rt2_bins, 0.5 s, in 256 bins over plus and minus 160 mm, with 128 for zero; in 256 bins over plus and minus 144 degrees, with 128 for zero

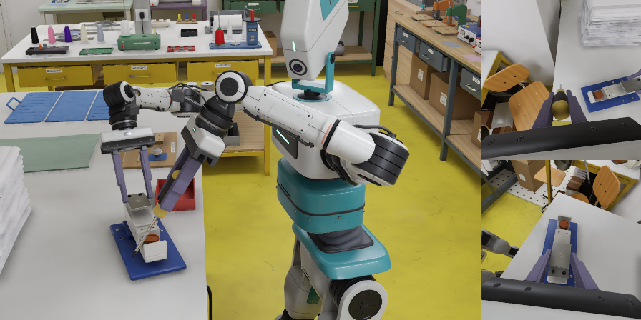R 545 71 120, -6 54 -84, 99 11 0, 49. L 512 360 243, 55 0 -84, 0 -100 0, 29. Base. Camera 646 1449 791, -23 -89 -39, -97 26 -1

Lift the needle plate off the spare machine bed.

0 130 105 115 128 128 128 180 128 128 128 128 128 128 235 128 128 128
